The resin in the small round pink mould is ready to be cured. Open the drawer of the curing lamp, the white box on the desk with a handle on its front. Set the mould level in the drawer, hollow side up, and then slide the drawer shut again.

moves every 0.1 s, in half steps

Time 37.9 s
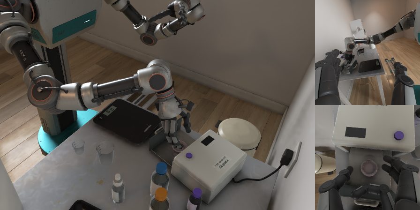C540 R529667413540586469442497419069t500456645i523546647m500543646r477478599e425635417 L515614524451507413418531549126t500576645i523426647m500426647r477426647e501672609

R468440524497500494500
R444464543496498490500r500500499
R428484555495498488500
R419498560495498488500
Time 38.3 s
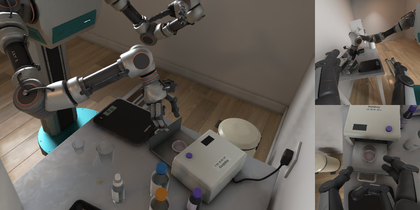C540 R516660423547582466443499418069t500456645i523546647m500543646r477478598e417635411 L515614524451507413418531549126t500576645i523426647m500426647r477426647e501672609

R419512560494496487500
R428526555492496488500e444536489
R453552535496498493500
R481572515
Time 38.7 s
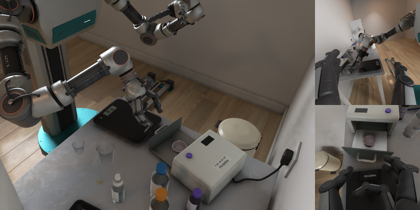C540 R504668432554576464444500417069t500456645i523546647m500543646r477478598e405643409 L515614524451507413418531549126t500576645i523426647m500426647r477426647e501673609

R500566500
R507548493
R511528488
R515514484
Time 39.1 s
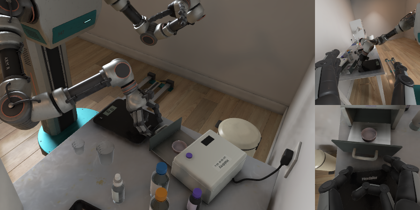C540 R505677430554576464444500417069t500456645i523546647m500543646r477478598e403647410 L515614524451507413418531549126t500576645i523426647m500426647r477426647e501673609

R518504481
R519500483
R524500478
R527500473
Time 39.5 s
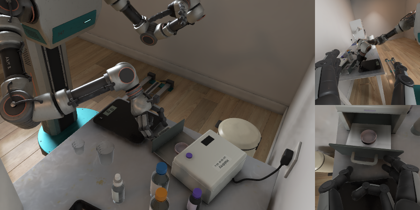C540 R510677425553577464444500417069t500456645i523546647m500543646r477478598e404646410 L515614524451507413418531549126t500576645i523426647m500426647r477426647e501673609

R531498466i500501500
R536498462
R537500461
R539500462i500502499
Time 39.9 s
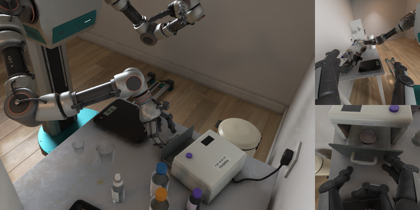C540 R518677417553577464444500417069t500456645i523546647m500543646r477478598e408644411 L515614524451507413418531549126t500576645i523426647m500426647r477426647e501673609

R539500462
R534500463
R525498474i500501500
R516500482i500499501
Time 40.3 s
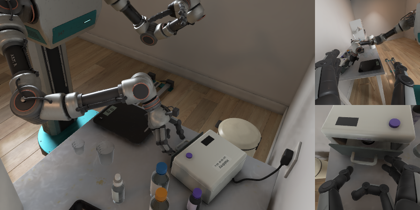C540 R525677410553577464444500417069t500456645i523547646m500543646r477478598e413642412 L515614524451507413418531549126t500576645i523426647m500426647r477426647e501673609

R512500486
R511500488
R507500493i500498501
hold
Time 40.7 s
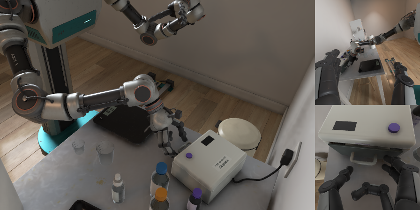C540 R526677408553577464444500417069t500456645i523546647m500543646r477478598e414641412 L515614524451507413418531549126t500576645i523426647m500426647r477426647e501673609

hold
R488490514t500501500i500495500m500499500r500513524
R473476527t500495500i500501499m500505500r500569549
R466462534t500490500i500508499m500510500r500569545
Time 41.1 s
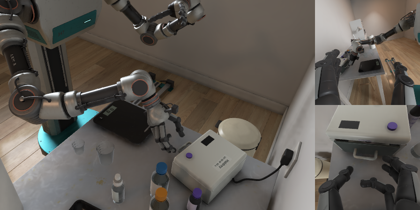C540 R523674412554576464444500417072t500454645i523544647m500544646r477505636e412641411 L516614524451507413418531549126t500576645i523426647m500426647r477426647e501673609

R463448536t500485500i500515499m500515500r500559525e488492489
R466432537i500512500r500532503
R469422534r500519500
R469422531
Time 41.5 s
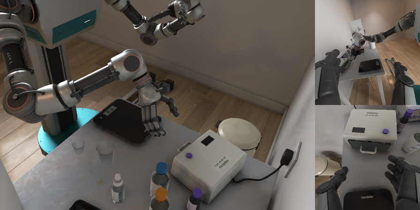C540 R515658420554576464444500417098t500442645i523557647m500557647r477554647e410637408 L515614524451507413418531549126t500576645i523426647m500426647r477426647e501673609

R472428528
R479444522
R487460515
R493480507
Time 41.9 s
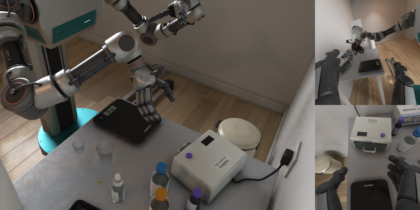C540 R511647424554576464444500417099t500441645i523558647m500558646r477558647e411632407 L515614524451507413418531549126t500576645i523426647m500426647r477426647e501673609

R497494503
hold
hold
hold
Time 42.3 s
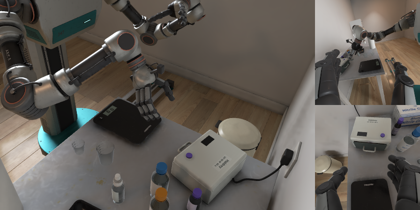C540 R511647424554576464444500417099t500441645i523558647m500558646r477558647e412632407 L515614524451507413418531549126t500576645i523426647m500426647r477426647e501673609

hold
hold
hold
hold
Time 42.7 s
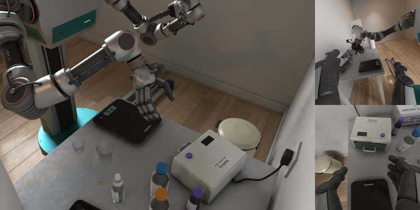C540 R511647424554576464444500417099t500441645i523558647m500558646r477558647e412632407 L515614524451507413418531549126t500576645i523426647m500426647r477426647e501673609

hold
hold
hold
hold
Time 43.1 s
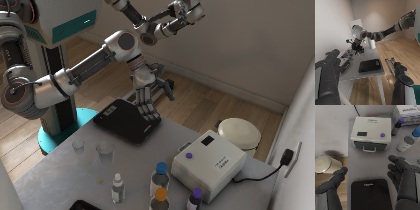C540 R511647424554576464444500417099t500441645i523558647m500558646r477558647e412632407 L515614524451507413418531549126t500576645i523426647m500426647r477426647e501673609

hold
hold
hold
hold
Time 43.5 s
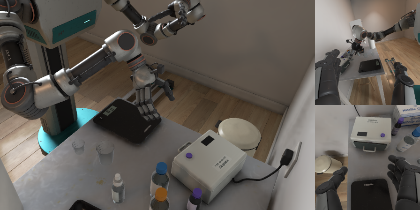C540 R511647424554576464444500417099t500441645i523558647m500558646r477558647e412632407 L515614524451507413418531549126t500576645i523426647m500426647r477426647e501673609

done
